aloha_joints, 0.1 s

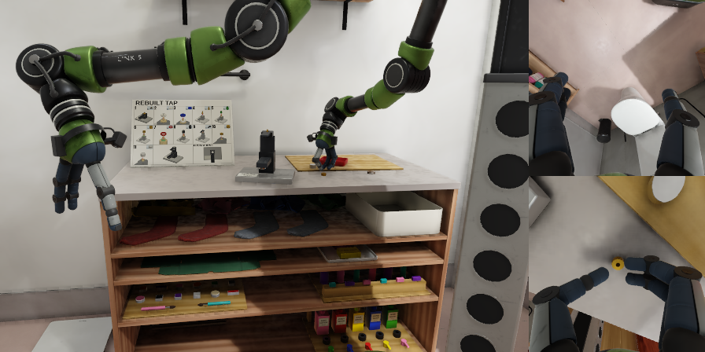R joints 28 12 63 37 -93 63, 479 -352 21, 1 1 -100, -9 -100 -1, 19, tips 0 -19 129, 12 18 131, -12 18 130. L joints 41 32 51 -27 -114 -45, 443 593 129, 0 0 -100, -100 0 0, 126, tips 0 75 145, 12 -74 147, -12 -74 147. Torso joints 782. Base. Camera -142 906 344, 56 -79 -24, -81 -58 1
[0.712, 0.566, 0.898, -0.475, -1.985, -0.789, 1.00, 0.000, 0.075, 0.145, 0.012, -0.074, 0.147, -0.012, -0.074, 0.147, 0.485, 0.216, 1.104, 0.652, -1.622, 1.107, 0.15, 0.000, -0.019, 0.129, 0.012, 0.018, 0.131, -0.012, 0.018, 0.130, 0.782, 0.000, 0.000, 0.000]

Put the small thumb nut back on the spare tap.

[0.712, 0.566, 0.898, -0.475, -1.985, -0.789, 1.00, 0.000, 0.075, 0.145, 0.012, -0.074, 0.147, -0.012, -0.074, 0.147, 0.483, 0.233, 1.039, 0.652, -1.582, 1.078, 0.16, 0.000, -0.019, 0.130, 0.012, 0.018, 0.131, -0.012, 0.018, 0.131, 0.782, 0.000, 0.000, 0.000]
